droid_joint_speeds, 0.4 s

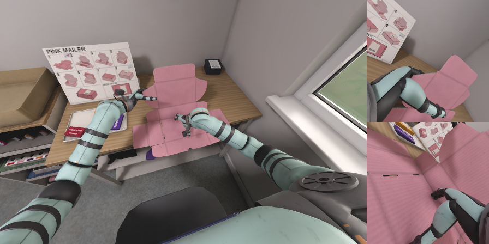R joints 29 34 -34 107 47 -82 52, 490 -140 805, 2 0 -100, 94 34 2, 81, tips 13 -23 96, 18 101 97, 3 103 98. L joints 42 18 -23 86 74 -44 78, 590 -23 980, -1 -99 -14, -97 -2 23, 71, tips 13 2 105, 18 -81 106, 3 -81 105. Torso joints 252. Base. Camera 128 -22 1369, 56 -19 -80, -28 -96 3

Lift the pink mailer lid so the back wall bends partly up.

[0.00, 0.00, 0.00, 0.00, 0.00, 0.00, 0.00, 0.00, 0.000, 0.000, 0.000, 0.000, 0.000, 0.000, 0.000, -0.003, 0.001, 0.28, -0.17, 0.07, -0.68, 0.14, 0.12, 0.01, 0.13, 0.000, 0.000, 0.000, 0.000, 0.000, 0.000, 0.000, 0.000, 0.000, 0.000, 0.000, 0.000, 0.000]
